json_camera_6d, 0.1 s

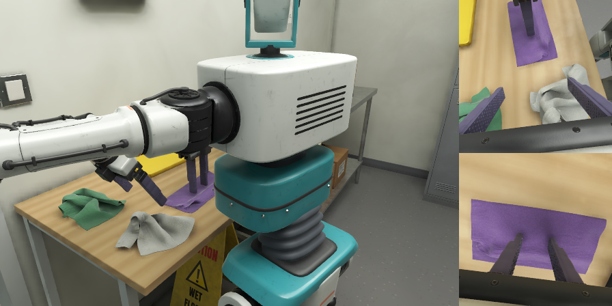R -102 107 1087, 1 92 38, 51 -34 79, 50. L -233 108 889, 31 61 73, 82 21 -53, 125. Base. Camera 536, -1 -92 -38
{"right": {"position": [-0.102, 0.107, 1.087], "rotation": [-0.860, -0.187, 0.474, 0.510, -0.336, 0.792], "gripper": 0.050}, "left": {"position": [-0.233, 0.108, 0.889], "rotation": [0.480, -0.760, 0.438, 0.821, 0.213, -0.530], "gripper": 0.125}, "base": [0.000, 0.000, 0.000]}

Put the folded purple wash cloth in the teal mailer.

{"right": {"position": [-0.102, 0.111, 1.089], "rotation": [-0.860, -0.187, 0.474, 0.510, -0.336, 0.792], "gripper": 0.050}, "left": {"position": [-0.233, 0.108, 0.888], "rotation": [0.479, -0.759, 0.440, 0.821, 0.212, -0.530], "gripper": 0.125}, "base": [0.000, 0.000, 0.000]}
